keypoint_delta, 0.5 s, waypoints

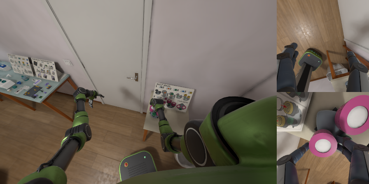R 165 940 507, 1 100 0, 26 0 -96, 63, tips 0 -41 144, 12 39 146, -12 40 146. L -419 801 507, -1 100 4, 63 -3 78, 126, tips 0 75 145, 12 -74 147, -12 -74 147. Base. Camera 1832, 0 79 62, 100 0 0

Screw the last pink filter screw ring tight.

R487430478498497547535503477t500478501i500522501m500521501 L500500500 B500500500
